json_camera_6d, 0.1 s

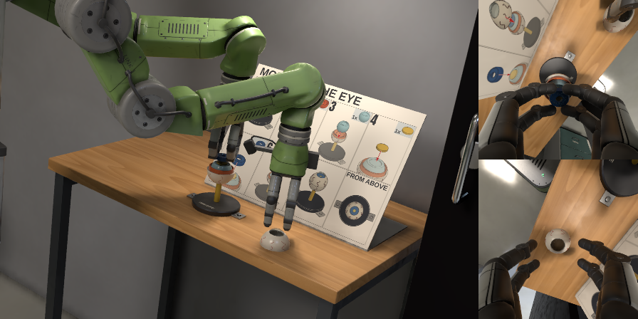R 79 104 1538, -15 93 34, 14 -32 94, 63, tips 19 -40 146, 18 39 147, -18 40 147, -18 -40 146. L -33 -2 1655, -16 93 33, -14 31 -94, 7, tips 19 13 130, 18 -10 133, -18 -10 131, -18 12 132. Base. Camera 667, 14 -93 -33
{"right": {"position": [0.079, 0.104, 1.538], "rotation": [-0.979, -0.185, 0.088, 0.144, -0.316, 0.938], "gripper": 0.063, "thumb": [0.019, -0.040, 0.146], "index": [0.018, 0.039, 0.147], "middle": [-0.018, 0.040, 0.147], "ring": [-0.018, -0.040, 0.146]}, "left": {"position": [-0.033, -0.002, 1.655], "rotation": [0.977, 0.195, -0.085, -0.143, 0.312, -0.939], "gripper": 0.007, "thumb": [0.019, 0.013, 0.130], "index": [0.018, -0.010, 0.133], "middle": [-0.018, -0.010, 0.131], "ring": [-0.018, 0.012, 0.132]}, "base": [0.000, 0.000, 0.000]}

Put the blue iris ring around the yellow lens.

{"right": {"position": [0.078, 0.103, 1.538], "rotation": [-0.979, -0.184, 0.089, 0.144, -0.315, 0.938], "gripper": 0.063, "thumb": [0.019, -0.040, 0.146], "index": [0.018, 0.040, 0.147], "middle": [-0.018, 0.040, 0.147], "ring": [-0.018, -0.040, 0.147]}, "left": {"position": [-0.034, 0.004, 1.658], "rotation": [0.978, 0.188, -0.087, -0.143, 0.312, -0.939], "gripper": 0.000, "thumb": [0.018, 0.010, 0.129], "index": [0.018, -0.001, 0.128], "middle": [-0.018, -0.003, 0.128], "ring": [-0.018, 0.003, 0.128]}, "base": [0.000, 0.000, -0.001]}
